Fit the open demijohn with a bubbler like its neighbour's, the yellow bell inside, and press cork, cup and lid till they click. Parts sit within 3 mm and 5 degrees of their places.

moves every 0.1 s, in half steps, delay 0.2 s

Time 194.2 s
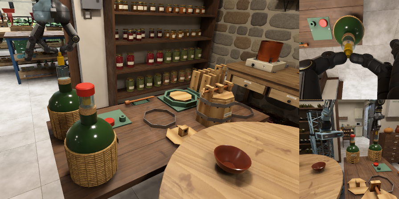C526 R416544427501600500409500458004t500483658i530597676m500511660r470597676e456428330

hold
hold
hold
R500510500
R502520501
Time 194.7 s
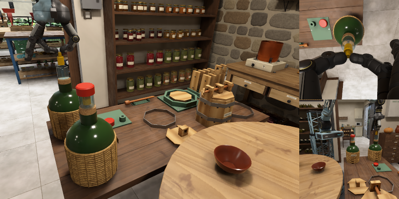C526 R416544427500600499409500459004t500483658i530597676m500511660r470597676e456429330

R502530501501500498500
R500532500
R498534499
R500532500
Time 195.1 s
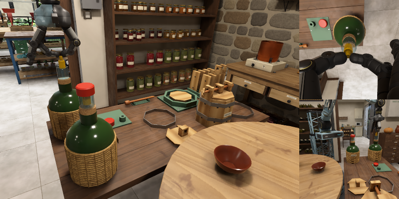C526 R417549428501600500409501458004t500483658i530597676m500511660r470597676e456430331

R500526500
R500518500
R500512500
hold
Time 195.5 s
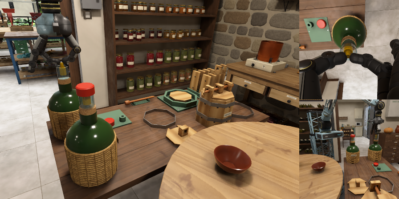C526 R416555428501600500409501459004t500483658i530597676m500511660r470597676e456432334

R501502498
hold
hold
R500500500
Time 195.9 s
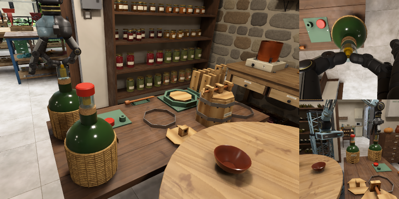C526 R416556428501600500409501459004t500483658i530597676m500511660r470597676e457432334

Rt500504498i500499500m500493496r500499500
Rt500501500m500498499
R500498500t500499500i500501500m500501500r500501500
Ri500501500r500501500
Rt500498500m500502500
Rt500497500i500510494m500505500r500510494
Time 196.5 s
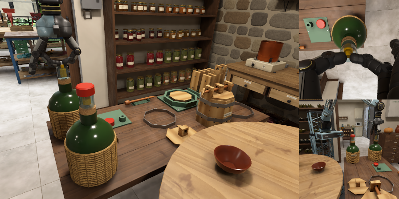C526 R416556428501600500409501459005t500483658i530597676m500511660r470597676e457432334

R500498500t500494500i500515491m500508500r500515491
R500492500t500493500i500516490m500509500r500516490
R500482500t500496500i500516489r500516489
R501468498i500513490r500513490
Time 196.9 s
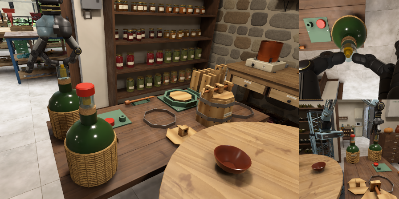C526 R416556428501600500409501459015t500479658i530608670m500517660r470608670e457432334

R500458500
R500470500i500504496r500504496
Ri500504496r500504496
hold
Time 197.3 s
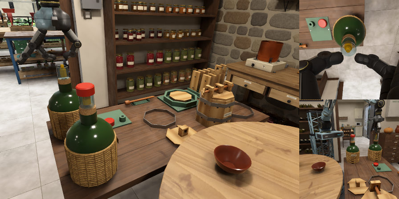C526 R416549428501600500409501458023t500476658i530621660m500522660r470621660e456430332

R500500500i500503497r500503497
Ri500505496r500505496
Rt500492508m500508507
Rt500474518m500529518
Rt500450520m500546519
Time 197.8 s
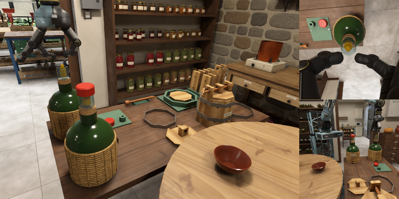C526 R416549428501600500409501459023t500476659i530621660m500522661r470621660e456430331

Rt500444511m500553510
Rt500455500
Rm500523497
hold
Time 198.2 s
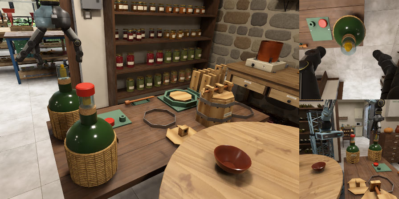C526 R416549428501600500409501459127t500425680i530623658m500575681r470623658e456430331

hold
R514496495500496500500t500500499i500501499m500500499r500501499
R529494491500492500500t500504500m500495500
R548496488502488501500t500507500m500492500
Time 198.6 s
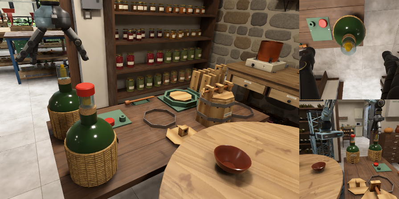C526 R416549428501600500409501458152t500409676i530623658m500590679r470623658e456430331

R561504490500484500500t500509500i500502498m500490500r500502498
R572520493500480500500t500510499m500490499
R574534497499478502500t500509499m500490499e552516500
R574546500500478500500t500507499m500490499
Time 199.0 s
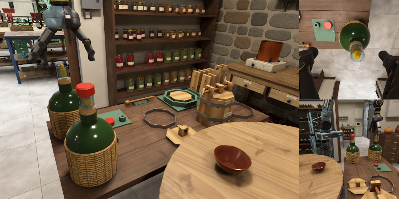C526 R427549425501600500414501449138t500418676i530622659m500579679r470622659e461428328

R569554503500478500500t500506500m500490500
R563560506500478500500t500507500m500490500
R559562508500478500500t500508500m500489500
R556566508500478500500t500508500m500489500
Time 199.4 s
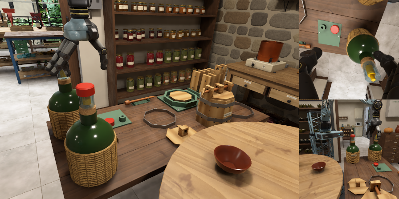C526 R442559426500600500423500436117t500426676i530622659m500566678r470622659e471432329

R551568512501478498500t500508500m500488500
R547572514501478498500t500508500m500488500
R544574515500478500500t500509500m500495500
R538576515500478500500t500509500m500495500
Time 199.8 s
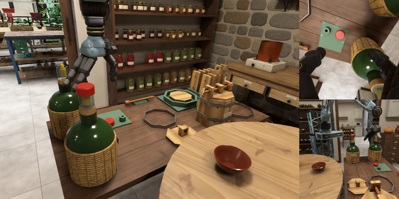C526 R453573428500600500435500424094t500435676i530622659m500552678r470622659e479440334

R533578516501478498500t500510500m500496500
R526578519501478498500t500509500
R518580520500478500500t500509500
R509582521500478500500t500501500i500502498m500495500r500502498
